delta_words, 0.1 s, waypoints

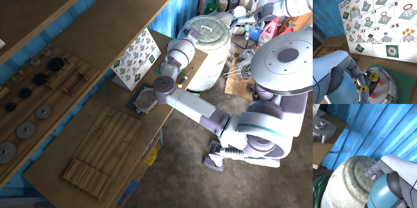R 561 1033 1072, 1 100 0, -68 0 73, 119, tips 21 -14 152, 30 130 154, 6 130 155. L 67 1087 862, 0 100 -1, 94 1 35, 4, tips 24 -40 133, 27 -75 135, 9 -54 88. Base. Camera 1185, -5 90 43, 100 5 0

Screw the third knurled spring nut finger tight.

R near 1t500500500 L left 2 cw 37 close 4t500497499i501505498m500500493 B500499500
